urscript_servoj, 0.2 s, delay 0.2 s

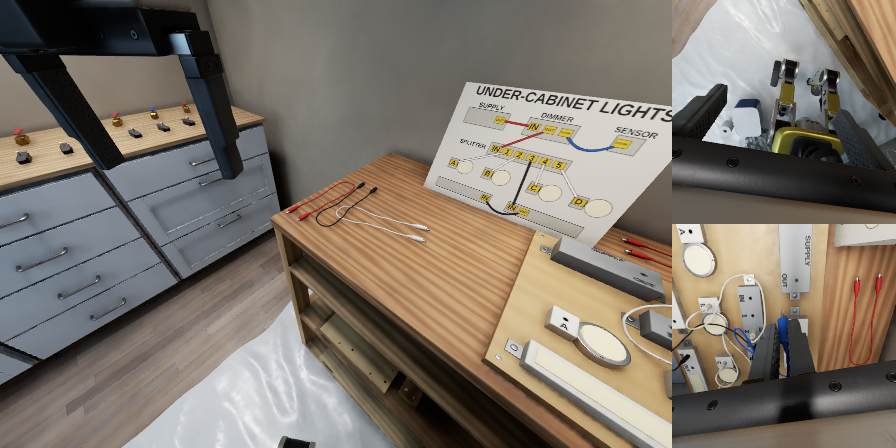R joints 118 68 -93 61 -88 113 -72, 429 -531 243, 4 7 -100, 91 -40 1, 11. L joints -13 136 53 116 -36 94 -124, 285 188 314, 0 0 -100, 0 -100 0, 110. Torso joints 398. Base. Head 8 41. Camera 123 12 399, 75 11 -66, 15 -99 0
servoj([2.0509, 1.1894, -1.6161, 1.0722, -1.5331, 1.9797, -1.2537]) # right
rq_move(230) # right
servoj([-0.2293, 2.3752, 0.9329, 2.0189, -0.6267, 1.6322, -2.1718]) # left
rq_move(0) # left
set_torso([0.398])
set_base([0.000, 0.000, 0.0000])
set_head([0.1482, 0.7171])

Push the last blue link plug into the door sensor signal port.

servoj([2.2575, 1.2804, -1.8333, 0.9995, -1.8020, 1.9990, -1.6571]) # right
rq_move(254) # right
servoj([-0.2288, 2.3766, 0.9337, 2.0167, -0.6255, 1.6340, -2.1722]) # left
set_base([0.000, 0.000, -0.0002])
